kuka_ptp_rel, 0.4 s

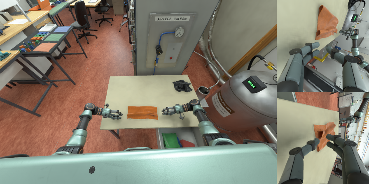R joints 10 23 54 83 -92 -113, 421 -236 842, -1 88 -47, 6 47 88, 17, tips 0 -18 145, 12 17 146, -12 17 146. L joints 7 12 65 72 -89 79, 417 129 844, -6 -88 -48, 11 -48 87, 18, tips 0 18 145, 12 -17 147, -12 -16 146. Torso joints 837. Base. Head -3 55. Camera 125 -4 1588, 57 -3 -82, -5 -100 0

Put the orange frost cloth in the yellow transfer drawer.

R: PTP_REL {A1 -3.45, A2 0.26, A3 8.23, A4 -2.81, A5 2.67, A6 6.52}
R: GRIP(61.5)
R: SET_thumb({thumb_x 0.0, thumb_y -23.0, thumb_z 0.1})
R: SET_index({index_x 0.0, index_y 21.9, index_z 0.0})
R: SET_middle({middle_x 0.0, middle_y 22.1, middle_z 0.0})
L: PTP_REL {A1 -0.74, A2 0.17, A3 5.53, A4 -3.69, A5 -1.63, A6 -3.14}
L: GRIP(55.0)
L: SET_thumb({thumb_x 0.0, thumb_y 18.7, thumb_z 0.4})
L: SET_index({index_x 0.0, index_y -18.3, index_z 0.4})
L: SET_middle({middle_x 0.0, middle_y -18.9, middle_z 0.0})
